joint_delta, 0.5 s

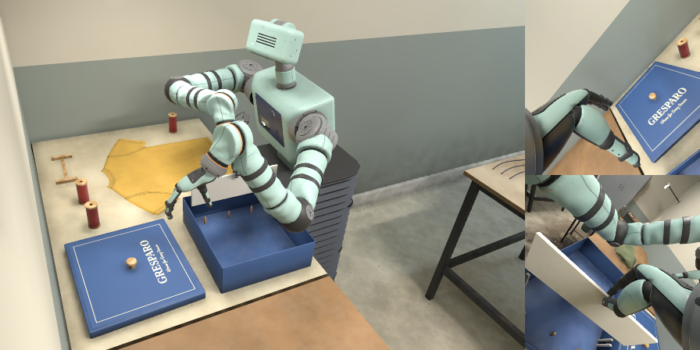R joints 105 13 -60 95 101 -77 42, 355 223 199, 1 5 -100, 8 100 5, 0, tips 13 34 102, 14 46 104, 5 38 53. L joints 58 57 10 98 108 -142 70, 558 396 254, 0 0 -100, -100 1 0, 81, tips 13 10 103, 18 -89 104, 3 -90 105. Torso joints 170. Base. Camera 846 1207 923, -43 -72 -55, -88 46 8

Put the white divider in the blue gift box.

R482502496516473515501500t505527484i506472483m500500500 B500500500
